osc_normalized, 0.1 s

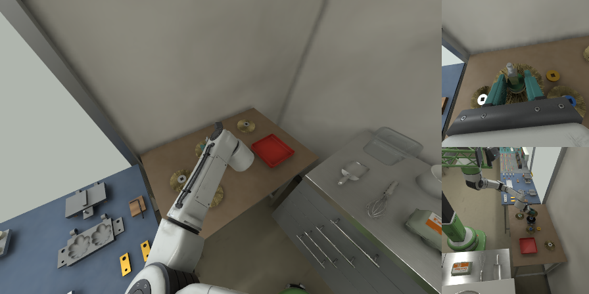R 890 -9 168, 82 6 -57, 7 -100 0, 39. Base. Head -31 50. Camera 508 155 648, 55 -33 -77, -52 -86 0

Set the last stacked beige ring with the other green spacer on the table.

[0.000, 0.001, 0.133, 0.000, 0.000, 0.000, 0.29, 0.000, 0.000, 0.000, 0.000, 0.000]
